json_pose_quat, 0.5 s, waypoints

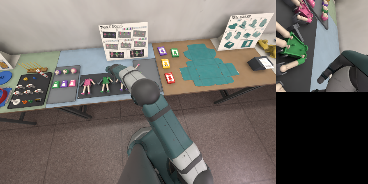R 110 741 889, 37 17 -91, -42 91 0, 8, tips 15 30 125, 15 63 126, 6 44 74. Base. Head 53 66. Camera -24 221 1601, 24 33 -91, 80 -60 0
{"arm": {"position": [0.110, 0.741, 0.889], "rotation": [0.202, -0.213, 0.955, 0.042], "gripper": 0.008, "thumb": [0.015, 0.030, 0.125], "index": [0.015, 0.063, 0.126], "middle": [0.006, 0.044, 0.074]}, "base": [0.000, 0.000, 0.000], "head": [0.930, 1.151]}

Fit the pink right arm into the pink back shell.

{"arm": {"position": [0.109, 0.741, 0.888], "rotation": [0.202, -0.211, 0.955, 0.045], "gripper": 0.009}, "base": [0.041, 0.000, -0.014], "head": [0.929, 1.150]}
